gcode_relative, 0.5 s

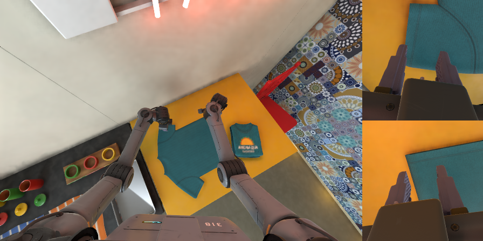R 529 -182 865, 0 0 -100, -88 -47 0, 38. L 450 107 856, 0 1 -100, -100 7 0, 42. Base. Camera 212 2 1697, 31 1 -95, 3 -100 0

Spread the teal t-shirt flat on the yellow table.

T1 G91 G1 X0.6 Y0.0 Z-29.2 A0.0 B0.1 C0.5 S38.0
T2 G91 G1 X0.3 Y4.0 Z-20.9 A-0.4 B0.1 C0.5 S41.9
